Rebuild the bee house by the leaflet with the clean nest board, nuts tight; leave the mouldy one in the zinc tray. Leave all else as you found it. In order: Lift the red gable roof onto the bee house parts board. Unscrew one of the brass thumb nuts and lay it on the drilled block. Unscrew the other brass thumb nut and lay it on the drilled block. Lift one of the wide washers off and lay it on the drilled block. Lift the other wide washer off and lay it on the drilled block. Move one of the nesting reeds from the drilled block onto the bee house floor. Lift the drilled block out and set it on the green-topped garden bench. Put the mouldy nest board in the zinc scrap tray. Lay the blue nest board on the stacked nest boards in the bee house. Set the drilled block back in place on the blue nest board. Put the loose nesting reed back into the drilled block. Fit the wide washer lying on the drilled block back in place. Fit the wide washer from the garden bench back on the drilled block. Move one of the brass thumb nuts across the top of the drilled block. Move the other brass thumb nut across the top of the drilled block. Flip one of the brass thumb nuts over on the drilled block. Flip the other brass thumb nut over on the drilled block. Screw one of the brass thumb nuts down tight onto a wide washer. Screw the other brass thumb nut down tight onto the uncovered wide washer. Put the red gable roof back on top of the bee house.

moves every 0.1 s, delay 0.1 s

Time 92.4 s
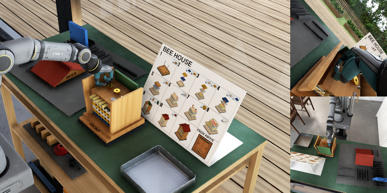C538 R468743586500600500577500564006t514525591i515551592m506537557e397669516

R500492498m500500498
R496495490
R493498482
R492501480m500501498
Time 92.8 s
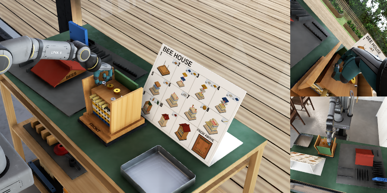C538 R468740584500600500577500564006t514525591i515550592m506537555e396668515

R494504483
R496509491
R499511495t501505498i501495498
R500508499t500502499i500498499
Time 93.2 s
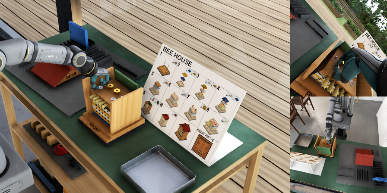C538 R465742579500600500577500564006t514525591i515550592m506538553e392666512

Rt500499500i500501500m500500501
Rt500498500i500502500
Rt500497500i500503500
Rt500497500i500503500
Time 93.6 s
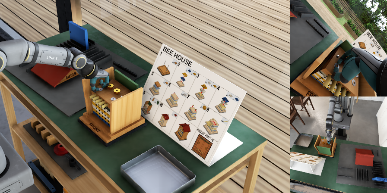C538 R465744579500600500577500564008t514524591i515551592m506538554e393667512

R501500500t499495500i499507500m500499501
Rt500498500m500499504
Rm500499506
Rm500498504
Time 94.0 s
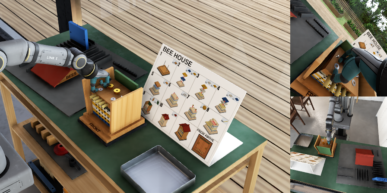C538 R465744579500600500577500564015t514520591i514558592m506536556e393667512

R501498500t500499500m499500506
R501487499t500499500m499501505
R504476497m499502505
R512474488m500501501
